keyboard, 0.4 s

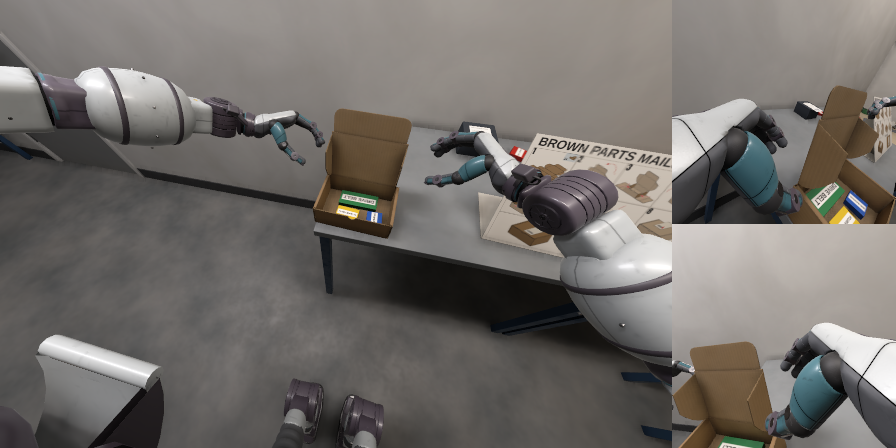R 245 379 419, -66 64 40, 31 -26 91, 69, tips 22 13 153, 30 102 154, 5 102 154. L -80 452 561, 69 60 -40, -58 15 -80, 69, tips 21 -13 153, 30 -102 155, 5 -102 154. Base. Camera 1380, 0 84 54, 100 0 0

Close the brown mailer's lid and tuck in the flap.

R> a18 r62 w8 i10 e7 l20 x1 L> d39 f30 w15 i18 e26
